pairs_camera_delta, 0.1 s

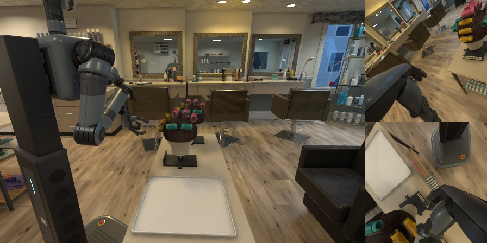R -217 30 1013, 95 23 20, -25 96 12, 45, tips 17 16 124, 26 78 124, 6 77 125, -13 40 67. L -392 -155 1278, 1 95 30, -51 26 -82, 96, tips 17 13 122, 29 -106 123, 6 -107 125, -18 -107 121. Base. Camera 568, -1 -95 -30

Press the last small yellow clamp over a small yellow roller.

done
